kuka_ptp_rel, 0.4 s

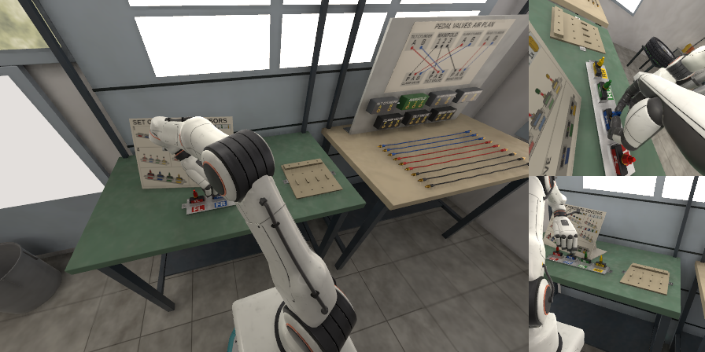R joints -26 34 77 -61 130 112, 553 162 915, 1 -1 -100, -66 -75 0, 0, tips 25 51 154, 26 81 156, 9 64 89, -14 61 79, -31 60 72. Torso joints 422. Base. Camera 20 133 1492, 68 -21 -70, -30 -95 0

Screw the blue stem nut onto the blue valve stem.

PTP_REL {A1 6.92, A2 4.40, A3 -6.98, A4 12.11, A5 7.91, A6 22.48}
